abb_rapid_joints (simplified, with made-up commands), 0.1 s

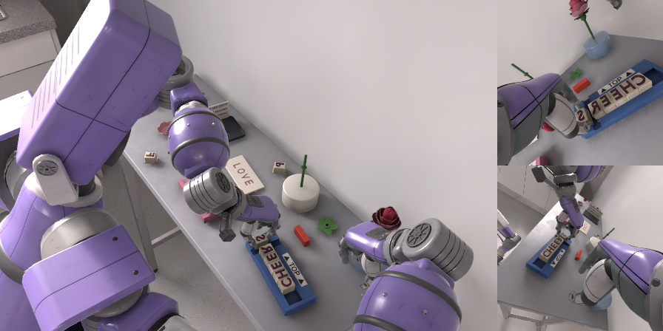R joints 116 74 -75 95 122 -83 -59, 459 -306 1012, -1 0 -100, 16 99 0, 24, tips 15 20 124, 15 75 125, 6 43 74, -10 40 66. L joints 123 8 -99 121 51 -91 105, 405 -100 918, 2 0 -100, -98 18 -1, 13, tips 15 -27 124, 16 -65 125, 7 -45 63, -10 -42 56. Torso joints 385. Base. Camera 48 -531 1718, 42 56 -72, 81 -59 1
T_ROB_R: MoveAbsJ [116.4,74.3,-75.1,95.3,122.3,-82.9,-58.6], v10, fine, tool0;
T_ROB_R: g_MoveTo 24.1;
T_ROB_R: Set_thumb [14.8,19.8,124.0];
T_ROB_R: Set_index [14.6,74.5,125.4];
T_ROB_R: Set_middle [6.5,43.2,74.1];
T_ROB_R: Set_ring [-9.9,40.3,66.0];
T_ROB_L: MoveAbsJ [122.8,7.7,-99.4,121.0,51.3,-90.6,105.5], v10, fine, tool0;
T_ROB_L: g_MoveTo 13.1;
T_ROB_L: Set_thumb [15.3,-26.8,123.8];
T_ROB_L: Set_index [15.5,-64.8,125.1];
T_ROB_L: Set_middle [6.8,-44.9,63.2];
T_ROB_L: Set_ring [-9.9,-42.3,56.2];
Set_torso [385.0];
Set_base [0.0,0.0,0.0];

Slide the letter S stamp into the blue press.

T_ROB_R: g_MoveTo 24.2;
T_ROB_R: Set_thumb [14.9,19.7,124.0];
T_ROB_R: Set_index [14.4,74.4,125.4];
T_ROB_R: Set_middle [6.5,43.3,74.4];
T_ROB_R: Set_ring [-9.9,40.3,65.9];
T_ROB_L: MoveAbsJ [122.3,5.1,-99.0,119.0,51.4,-91.2,105.8], v150, fine, tool0;
T_ROB_L: g_MoveTo 0.0;
T_ROB_L: Set_thumb [16.2,-37.4,121.1];
T_ROB_L: Set_index [17.0,-53.9,122.1];
T_ROB_L: Set_middle [6.8,-45.0,63.1];
T_ROB_L: Set_ring [-9.8,-42.3,56.1];
